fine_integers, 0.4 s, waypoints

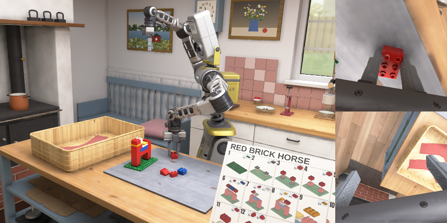R 399 -63 536, 0 0 -100, 0 100 0, 110. L 266 320 26, 0 0 -100, -99 -13 0, 30. Base. Camera 393 1793 618, -6 -97 -24, -100 5 3
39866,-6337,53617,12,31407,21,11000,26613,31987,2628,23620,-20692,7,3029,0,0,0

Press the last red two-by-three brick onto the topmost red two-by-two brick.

39770,-6328,53716,12,31403,21,11000,27139,32460,5128,23624,-20687,11,0,-17,-6,2
